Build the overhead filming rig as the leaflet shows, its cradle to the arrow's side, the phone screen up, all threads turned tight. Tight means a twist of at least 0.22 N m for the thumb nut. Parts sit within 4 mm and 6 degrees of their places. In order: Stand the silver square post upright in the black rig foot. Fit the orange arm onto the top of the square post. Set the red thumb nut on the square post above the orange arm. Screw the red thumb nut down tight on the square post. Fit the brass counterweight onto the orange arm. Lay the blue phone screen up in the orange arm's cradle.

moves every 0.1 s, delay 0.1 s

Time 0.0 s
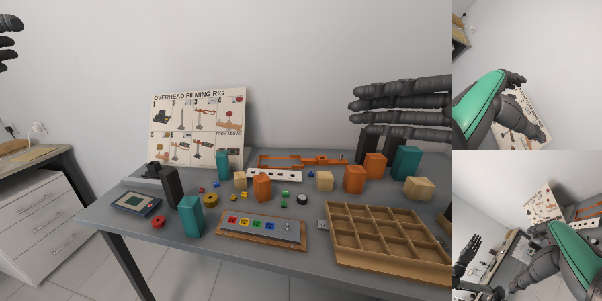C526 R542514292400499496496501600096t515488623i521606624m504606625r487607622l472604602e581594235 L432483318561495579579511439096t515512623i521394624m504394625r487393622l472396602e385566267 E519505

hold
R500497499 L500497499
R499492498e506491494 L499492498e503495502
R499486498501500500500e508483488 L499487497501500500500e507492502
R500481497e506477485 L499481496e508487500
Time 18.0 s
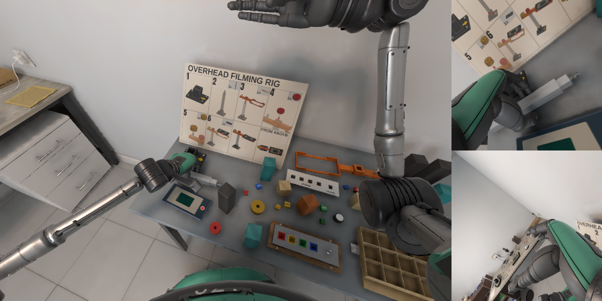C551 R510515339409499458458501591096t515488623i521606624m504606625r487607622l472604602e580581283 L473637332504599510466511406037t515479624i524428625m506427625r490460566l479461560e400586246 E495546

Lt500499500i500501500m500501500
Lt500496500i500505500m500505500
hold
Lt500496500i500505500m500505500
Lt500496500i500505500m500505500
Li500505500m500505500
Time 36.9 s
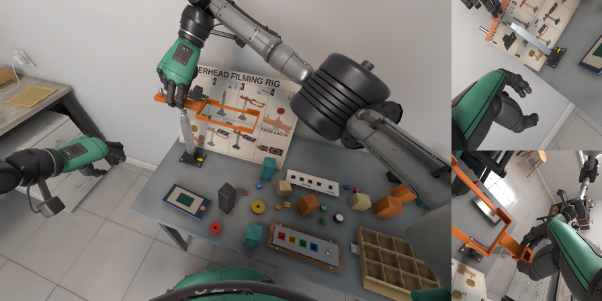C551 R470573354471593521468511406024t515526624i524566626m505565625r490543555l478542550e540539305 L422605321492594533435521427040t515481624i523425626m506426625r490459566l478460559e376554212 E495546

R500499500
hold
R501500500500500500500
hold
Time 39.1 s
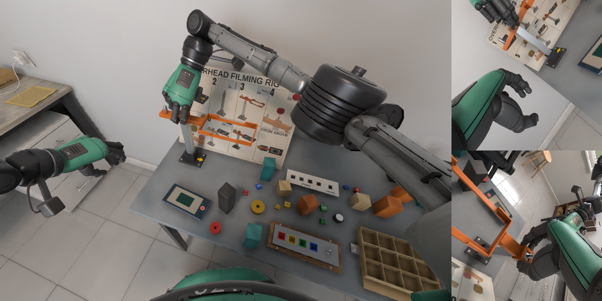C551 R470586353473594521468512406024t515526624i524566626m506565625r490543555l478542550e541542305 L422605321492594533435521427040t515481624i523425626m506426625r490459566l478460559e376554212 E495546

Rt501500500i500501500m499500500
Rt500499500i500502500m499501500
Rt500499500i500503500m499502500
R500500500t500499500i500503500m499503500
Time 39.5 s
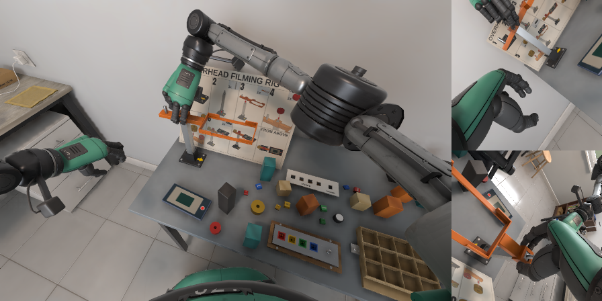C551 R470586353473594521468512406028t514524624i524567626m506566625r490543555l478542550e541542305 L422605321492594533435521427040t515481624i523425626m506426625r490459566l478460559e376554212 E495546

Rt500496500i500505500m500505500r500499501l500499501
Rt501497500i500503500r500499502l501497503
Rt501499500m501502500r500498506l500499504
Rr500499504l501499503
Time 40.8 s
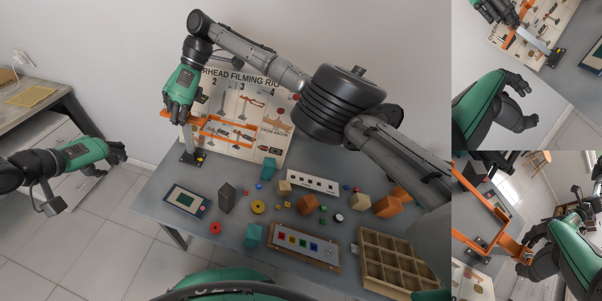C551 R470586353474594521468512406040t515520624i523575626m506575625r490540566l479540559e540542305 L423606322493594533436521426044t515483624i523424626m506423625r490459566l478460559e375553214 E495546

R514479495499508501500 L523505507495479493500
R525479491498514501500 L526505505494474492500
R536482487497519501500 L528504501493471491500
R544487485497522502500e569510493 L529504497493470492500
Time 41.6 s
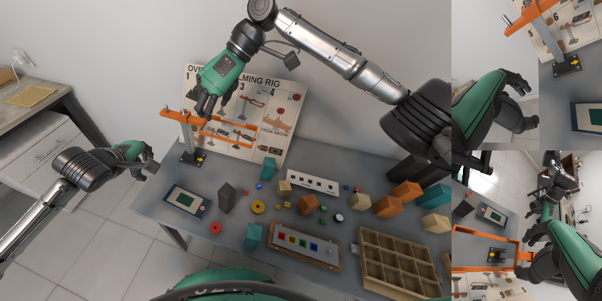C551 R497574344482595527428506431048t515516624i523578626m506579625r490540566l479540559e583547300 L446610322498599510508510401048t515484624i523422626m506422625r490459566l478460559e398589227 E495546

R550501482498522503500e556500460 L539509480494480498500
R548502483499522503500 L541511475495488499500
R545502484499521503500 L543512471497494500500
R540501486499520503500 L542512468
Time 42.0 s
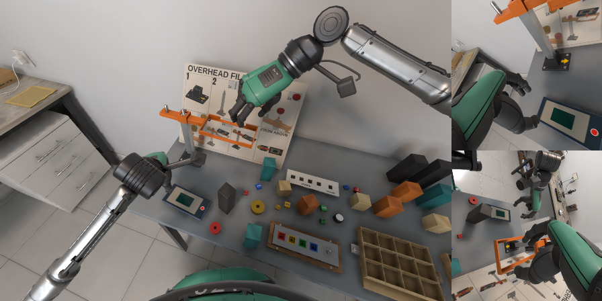C551 R519575337488594530409501459048t515516624i523578626m506579625r490540566l479540559e607547283 L462614313500600501538501408048t515484624i523422626m506422625r490459566l478460559e416600233 E495546

R534501488500519502500 L541513467
R525501491500515502500 L538513468
R518500494500511502500 L535513469
R509500497500506501500 L530511472
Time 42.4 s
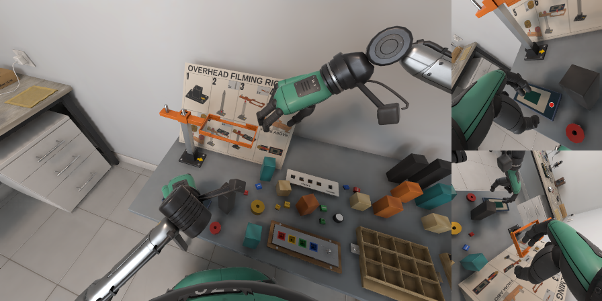C551 R534575332492594533401497485048t515516624i523578626m506579625r490540566l479540559e621542266 L480619299500600500540501408048t515484624i523422626m506422625r490459566l478460559e426604230 E495546

R503500499 L525510475e520505480
L518508481e521504475
L513506486e517502477
L507503492e509500487
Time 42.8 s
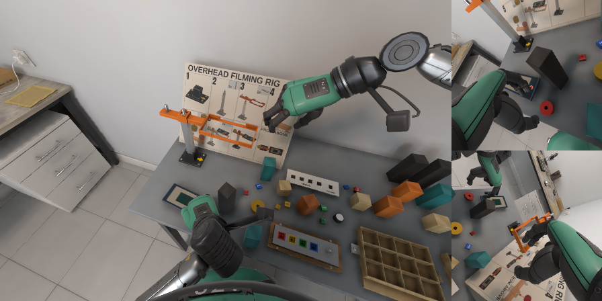C551 R537575331493594534401496491048t515516624i523578626m506579625r490540566l479540559e623541262 L491623288500600500540500408048t515484624i523422626m506422625r490459566l478460559e434606221 E495546

Le503499495
hold
L499500501
hold
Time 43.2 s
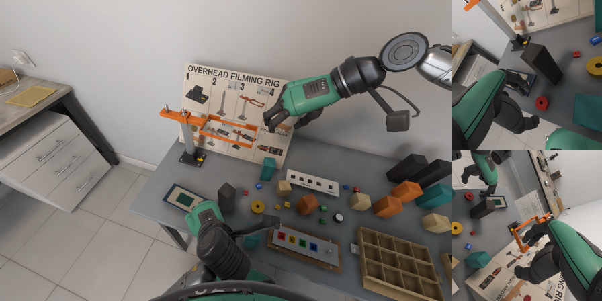C551 R537575331493594534401496491048t515516624i523578626m506579625r490540566l479540559e623541262 L493624286500600500540500408048t515484624i523422626m506422625r490459566l478460559e437606218 E495546

hold
L501506502
L503512505
L503517505
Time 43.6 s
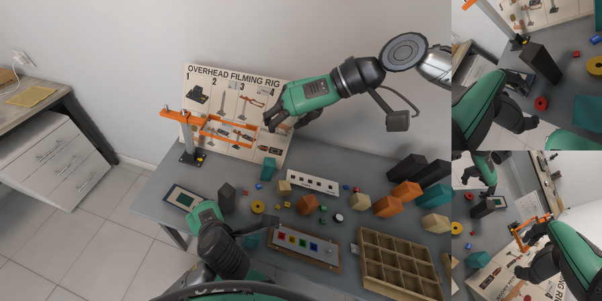C551 R537575331493594534401496491048t515516624i523578626m506579625r490540566l479540559e623541262 L493626287500600500540500408048t515484624i523422626m506422625r490459566l478460559e436606218 E495546

L503519504
L501519502
L500515501
L500511500
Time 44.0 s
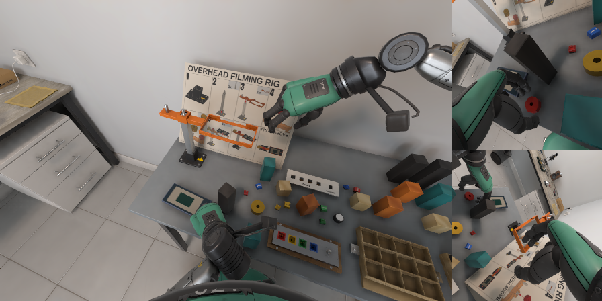C551 R537575331493594534401496491048t515516624i523578626m506579625r490540566l479540559e623541262 L494634289500600500540500408048t515484624i523422626m506422625r490459566l478460559e436606217 E495546

L500507500
hold
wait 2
Lt500494500i500505500m500505500
hold
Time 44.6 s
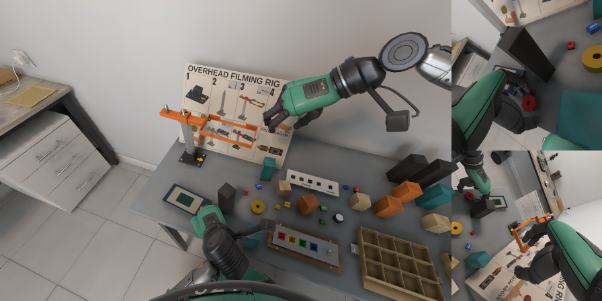C551 R537575331493594534401496491048t515516624i523578626m506579625r490540566l479540559e623541262 L495637289500600500540500408048t515484624i523422626m506422625r490459566l478460559e436605217 E495546

Li500505500m500505500
Lt500496500i500506500m500505500
Lt500497500i500506500m500505500
Lt500497500i500506500m500505500
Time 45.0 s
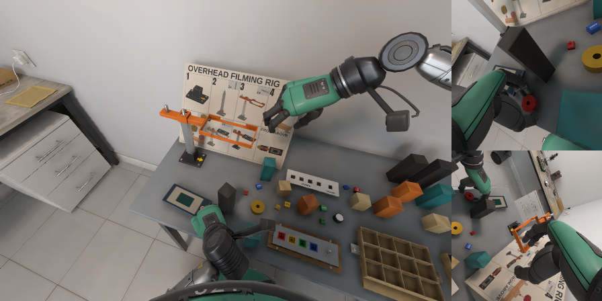C551 R537575331493594534401496491048t515516624i523578626m506579625r490540566l479540559e623541262 L495636289500600500540500408036t515478624i523428626m506428625r490459566l478460559e436605217 E495546

Lt500497500i500506500m500505500
Lt500496500i500506500m500505500
Lt500499500i500502500m500501500
Lt500492499i500503499m500502499r500500499l501500499
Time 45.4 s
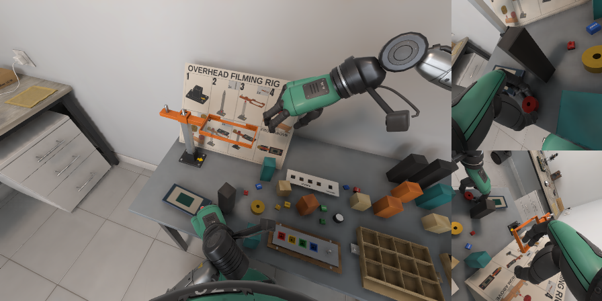C551 R537575331493594534401496491048t515516624i523578626m506579625r490540566l479540559e623541262 L495636289500600500540500408029t515477624i524434626m506433626r490459566l478460559e436605217 E495546

Lt501485497i499506498m500505498r500500497l501500497
Lt502482495i499508497m500507497
Lr500500497
Lt502482495i499511497m500510497r500500497l501500498
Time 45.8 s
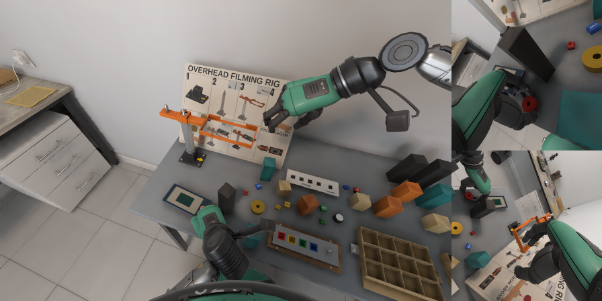C551 R537575331493594534401496491048t515516624i523578626m506579625r490540566l479540559e623541262 L495636289500600500540500408026t515475624i524434626m506433625r490460563l479460557e436605217 E495546

Ll501499498
Lr500500497l500500498
Lr500500497l500500498
Le492500512
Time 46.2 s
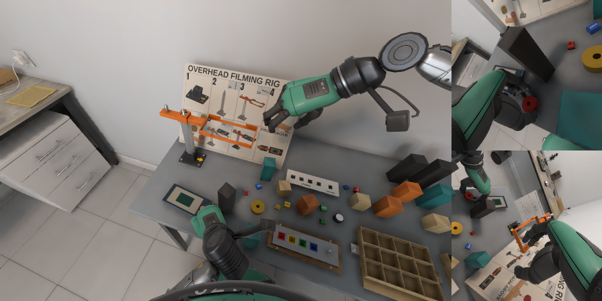C551 R537575331493594534401496491048t515516624i523578626m506579625r490540566l479540559e623541262 L495636289500600500540500408026t515475624i525435626m506434626r490460560l479460555e436605217 E495546

Lr500499498l500499498e482499529
Le477496540
L499499501500500500500e478493543
Lr499499499l500499499e481490543
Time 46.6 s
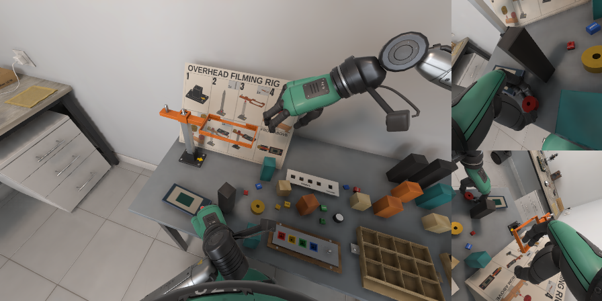C551 R537575331493594534401496491048t515516624i523578626m506579625r490540566l479540559e623541262 L495636289500600500540500408026t515475624i525435626m506434626r491459558l479459552e429605227 E495546

Le484487542
Le487485541
L500499501r500499499l500500499e490483541
Le492481540
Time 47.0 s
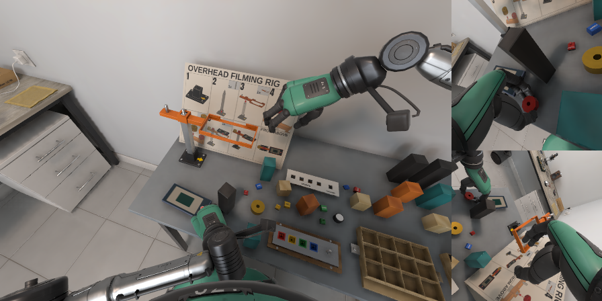C551 R537575331493594534401496491048t515516624i523578626m506579625r490540566l479540559e623541262 L495636289500600501540501408026t515475624i525435626m506434626r490458557l478458552e422599245 E495546

Le495478539
L501499500500500500500e497477537
Le500475536
R500500500 Le502473535
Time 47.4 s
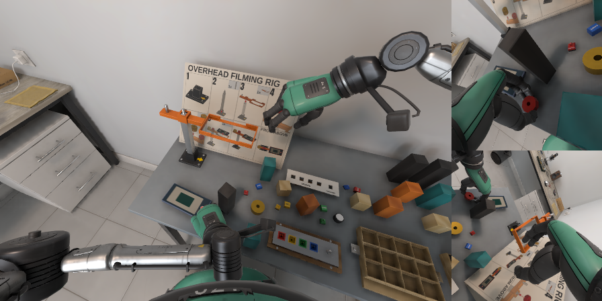C551 R537575331493594534401496491048t515516624i523578626m506579625r490540566l479540559e623541262 L495637289500600501540501408026t515475624i525435626m506434626r490457556l478458551e419590262 E495546

Le504472534
L501499501e507470533
Le509468531
Le512466529
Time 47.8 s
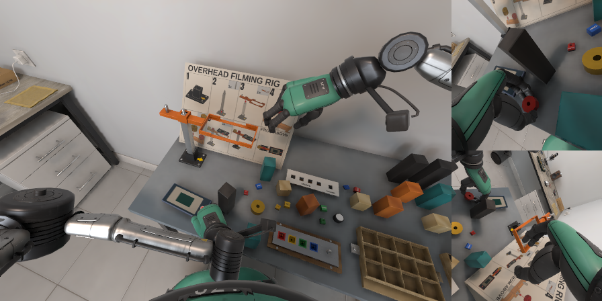C551 R537575331493594533401496491048t515516624i523578626m506579625r490540566l479540559e623541262 L495637289500600501539501408026t515475624i525435626m506434626r490457556l478458551e421578277 E495546

Le515465528
L501499500e518463526
L500495500t503482495e515469519
L500490500e506481509
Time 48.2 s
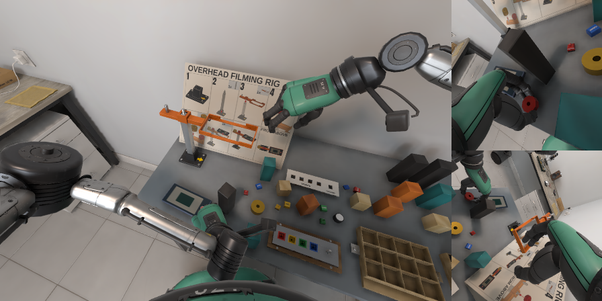C551 R537575331493594533401496491048t515516624i523578626m506579625r490540566l479540559e623541262 L495637289500600501539501408026t515475624i525435626m506434626r490457556l478458551e428563289 E495546

L500483500e501485506
L500473500500499500500e499483506
L500463500500497500500e497483505
L500455502500494500500e496481505
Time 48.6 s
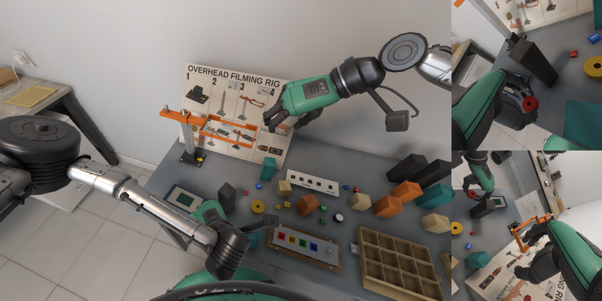C551 R537575331493594534401496491048t515516624i523578626m506579625r490540566l479540559e623541262 L494631289499600500540501408026t517475624i525435626m506434625r490457556l478458551e429555292 E495546

L498450507500490500500e501470507
L496446511499487500500e504455508
L495445516499484500500e503443506
L493447522500483500500e502436500
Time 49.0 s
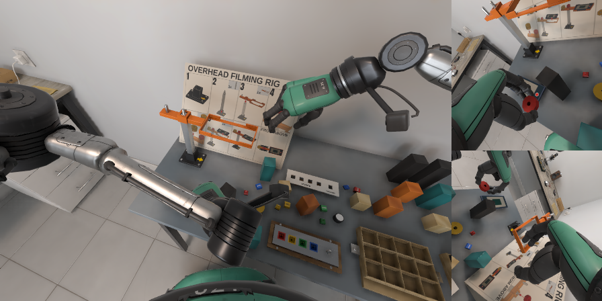C551 R537575331493594533401496491048t515516624i523578626m506579625r490540566l479540559e623541262 L493608291500600500552500415026t517475624i525435626m506434625r490457556l478458551e429541295 E495546

L491450527500482500500e498434494
L489452532499482500500e497435487
L487456536499482501500e499439482
L485459540500482501500e502445479
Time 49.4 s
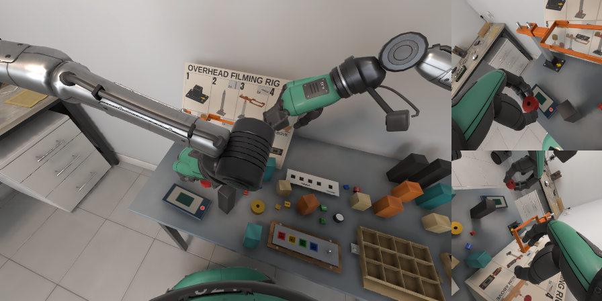C551 R537575331493594533401496491048t515516624i523578626m506579625r490540566l479540559e622541262 L489587303500600500573500431026t517475624i525435626m506434625r490457556l478458551e428514293 E495546

L485465542500481500500e504461482
L484467546500481500500e504478489
L482473548500480500500e505494498
L481480549500478500500e509505505
